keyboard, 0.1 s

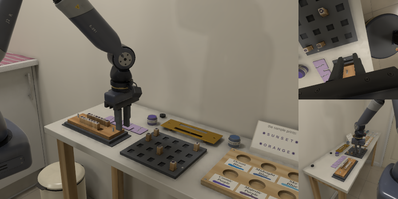R -81 409 841, 0 100 1, -61 1 -79, 26. Camera 493, 0 36 93, 100 -1 0

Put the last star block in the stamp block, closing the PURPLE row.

> d17 s15
